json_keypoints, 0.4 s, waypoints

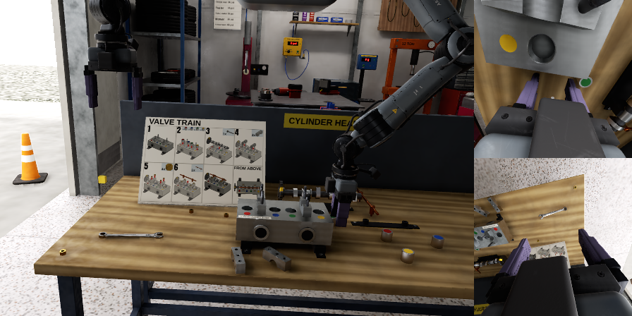R 294 -397 369, 0 0 -100, 0 -100 0, 94. L 182 181 60, -1 -1 -100, -100 -1 1, 52. Base. Camera 1118 -81 495, -96 -3 -28, -5 100 4
{"right": {"points": [293.9, -397.1, 489.0, 293.9, -340.0, 369.1, 294.0, -454.0, 369.0]}, "left": {"points": [182.8, 181.9, 180.1, 146.4, 181.0, 60.3, 218.0, 181.7, 60.0]}, "base": [0.0, 0.0, 0.000]}

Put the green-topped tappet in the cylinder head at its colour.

{"right": {"points": [293.9, -397.0, 489.0, 293.9, -339.9, 369.1, 294.0, -453.9, 369.0]}, "left": {"points": [167.1, 181.9, 190.1, 130.7, 181.0, 70.3, 202.3, 181.7, 69.9]}, "base": [-0.1, 0.0, 0.000]}
